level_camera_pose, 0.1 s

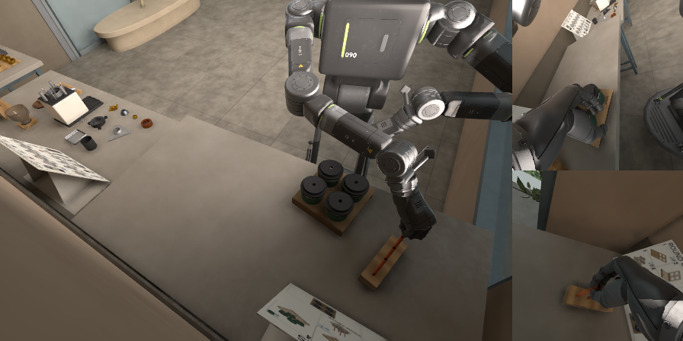R 350 692 327, 0 100 0, 48 0 -88, 1, tips 15 37 124, 24 54 125, 6 53 126, -10 40 66, -21 39 60. L 326 697 627, 0 100 1, 100 0 -3, 26, tips 15 -27 125, 24 -67 125, 6 -68 125, -10 -40 66, -22 -39 59. Base. Camera 847, -7 78 62, 100 9 0
R587673332500600500548500412001t500500500i500500500m500500500r500500500l500500500 L581674407500600501600500497026t500500500i500500500m500500500r500500500l500500500 B500500500

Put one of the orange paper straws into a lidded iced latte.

R587673332500600500548500412000t500501500i500500499m500500499r500500499l501500500
